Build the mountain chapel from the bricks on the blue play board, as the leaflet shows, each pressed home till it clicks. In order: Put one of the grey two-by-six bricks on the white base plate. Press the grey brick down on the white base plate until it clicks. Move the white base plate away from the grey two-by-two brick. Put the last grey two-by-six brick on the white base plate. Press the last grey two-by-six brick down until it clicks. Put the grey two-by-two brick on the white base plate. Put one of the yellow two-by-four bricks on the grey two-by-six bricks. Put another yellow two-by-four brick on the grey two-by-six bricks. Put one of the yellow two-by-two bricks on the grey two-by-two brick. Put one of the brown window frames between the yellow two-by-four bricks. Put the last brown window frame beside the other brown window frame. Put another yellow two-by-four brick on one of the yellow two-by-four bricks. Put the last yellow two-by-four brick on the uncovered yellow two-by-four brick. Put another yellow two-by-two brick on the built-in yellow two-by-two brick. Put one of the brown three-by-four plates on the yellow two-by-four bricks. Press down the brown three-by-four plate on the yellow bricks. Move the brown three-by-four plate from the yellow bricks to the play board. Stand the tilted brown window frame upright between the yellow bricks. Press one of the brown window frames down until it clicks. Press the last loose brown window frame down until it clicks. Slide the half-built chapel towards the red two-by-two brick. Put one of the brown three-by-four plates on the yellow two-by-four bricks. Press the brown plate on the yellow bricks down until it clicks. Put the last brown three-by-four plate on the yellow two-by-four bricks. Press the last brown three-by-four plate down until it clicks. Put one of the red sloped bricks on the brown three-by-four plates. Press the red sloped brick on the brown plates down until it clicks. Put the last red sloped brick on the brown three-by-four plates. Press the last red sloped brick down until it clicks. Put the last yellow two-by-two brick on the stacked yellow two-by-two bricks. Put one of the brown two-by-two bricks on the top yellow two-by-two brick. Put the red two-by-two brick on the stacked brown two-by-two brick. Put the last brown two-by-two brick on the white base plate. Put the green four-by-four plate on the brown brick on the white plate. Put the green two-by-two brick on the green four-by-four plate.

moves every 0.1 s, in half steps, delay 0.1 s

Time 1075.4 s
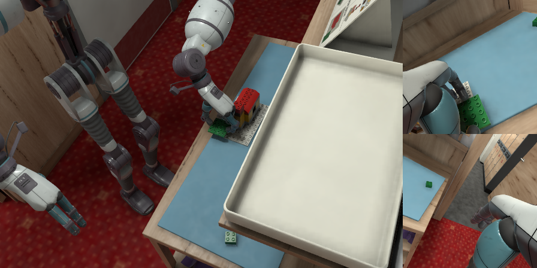C552 R381708363500600500578500438119t521486652i530630654m506630655e248659400 L485757457495599489412501548033t523479639i524407640m509445579e505673581

L501512502
L501518502
L502522504
L502524504
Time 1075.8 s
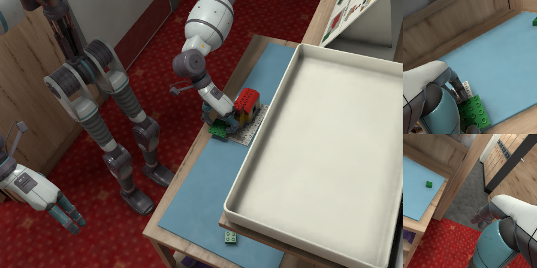C552 R381708363500600500578500438119t521486652i530630654m506630655e248659400 L485758457496599489412501548033t522479639i524407640m509445579e505674580

L501524502t502480494i502517495m500499499
hold
L502520504
L502514504
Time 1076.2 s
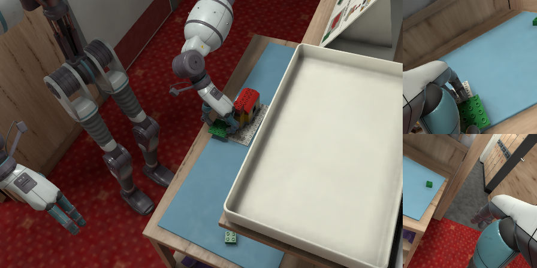C552 R381708363500600500578500438119t521486652i530630654m506630655e248659400 L485758457496599489412502548034t523480639i524407640m509444578e505674580

L501510502
L501506502
hold
hold
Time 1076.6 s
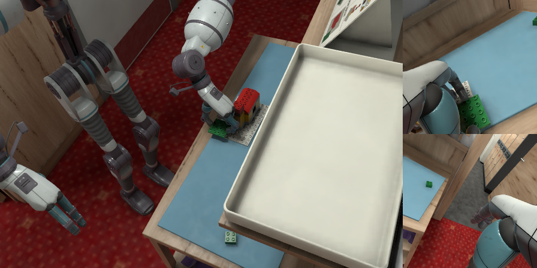C552 R381708363500600500578500438119t521486652i530630654m506630655e248659400 L485758457496599489412502548034t523479639i524407640m509444578e505675580

hold
hold
L501502502t501490498i501509498
L502498504t500501500i500501500
L501496502t500501501i500500501
